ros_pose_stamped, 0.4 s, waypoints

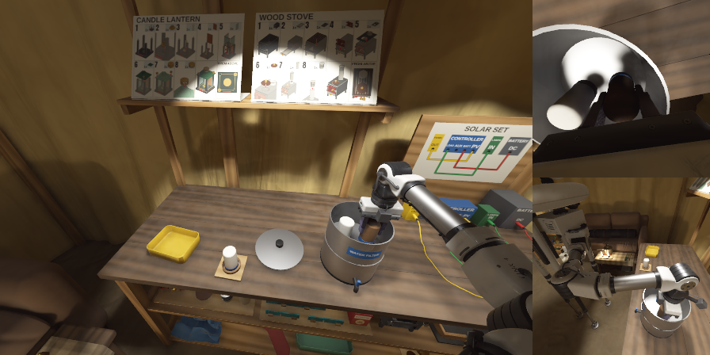R 796 -162 179, -1 0 -100, 19 -98 0, 47. Base. Camera 254 29 677, 80 27 -54, 32 -95 0
pose: {position: {x: 0.7962, y: -0.1617, z: 0.1793}, orientation: {x: -0.995, y: -0.097, z: 0.003, w: 0.000}}
gripper: {position: 0.0470}
base: {forward: 0.0000, left: 0.0000, turn_left: 0.000}

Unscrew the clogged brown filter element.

pose: {position: {x: 0.7960, y: -0.1610, z: 0.1791}, orientation: {x: -0.995, y: -0.097, z: 0.004, w: 0.001}}
gripper: {position: 0.0580}
base: {forward: -0.0001, left: -0.0001, turn_left: 0.000}
